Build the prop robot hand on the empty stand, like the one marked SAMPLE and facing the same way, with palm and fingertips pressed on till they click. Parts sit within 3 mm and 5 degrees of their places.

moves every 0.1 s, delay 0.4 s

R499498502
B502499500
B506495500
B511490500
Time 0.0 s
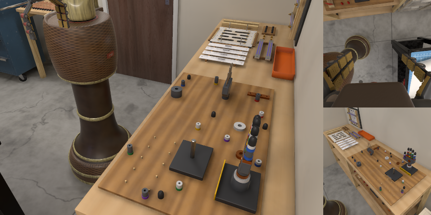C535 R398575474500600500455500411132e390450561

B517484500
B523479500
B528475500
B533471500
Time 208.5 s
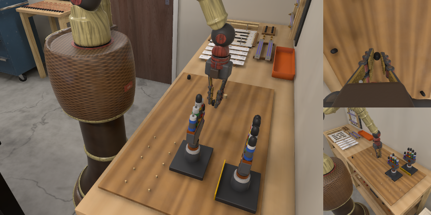C535 R553640463501600500414501551018e496485484

R485454469
R484456468
R483457466
R482459464
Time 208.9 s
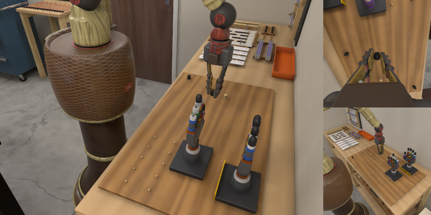C535 R549621452501600500414501551018e485473482

R482461462
R481466459
R480471456
R478482454
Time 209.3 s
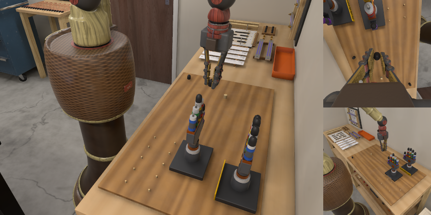C535 R543603439501600501415500552018e475465480

R477493454
R479505459
R483514467
R489515479
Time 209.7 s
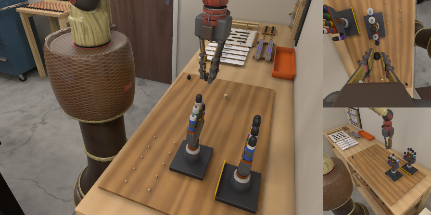C535 R535589423501600501415500552018e467461476

R493511488
R497504496
R498501501
hold
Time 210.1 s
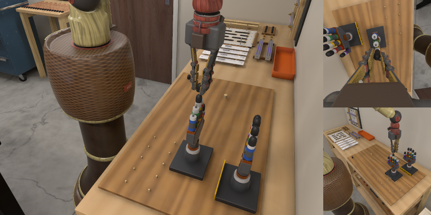C535 R528590406501600501415500552018e466464468

hold
hold
hold
R500498502
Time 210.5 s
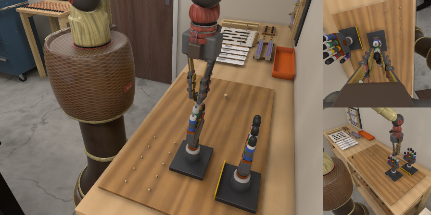C535 R526594402500600501415500552018e467466465

R500498503
hold
hold
hold
R499504501499500500491
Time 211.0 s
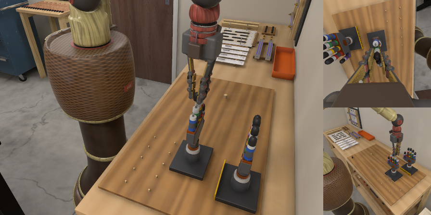C535 R526594402500600500415500552018e467466465

R499509502499500500491
R499510502500500500491
R500507501
R499505501
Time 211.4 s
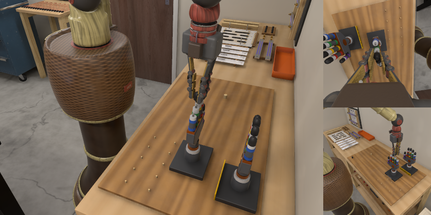C535 R526594402500600500415500552018e467466465

R499504501
R499503501
R499504501
R499504502
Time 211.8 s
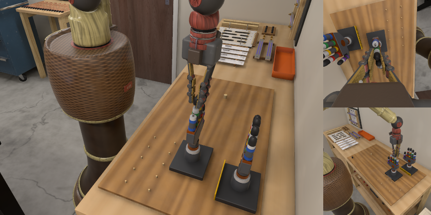C535 R526598402500600500415500552018e468467464

hold
hold
R499506502
R499510502
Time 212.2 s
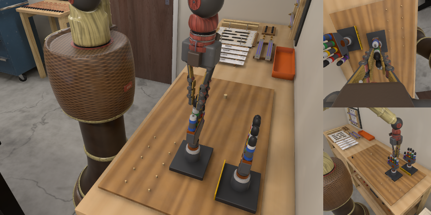C535 R526600402500600500415500552017e468468464

R499512502
R499513501
hold
hold
hold
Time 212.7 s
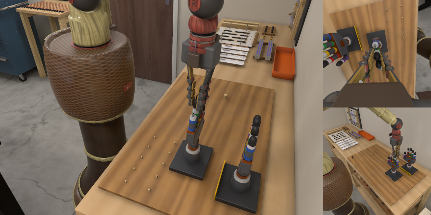C535 R526601402500600500415501552017e469468463

R499506502
R499502502
R499499502
R499497502
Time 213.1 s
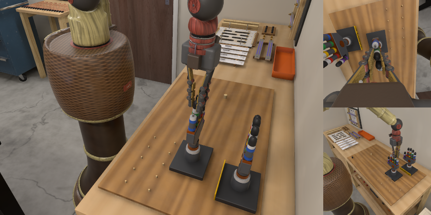C535 R526601402500600500415501552017e470469462

hold
hold
hold
R499497502500500500512
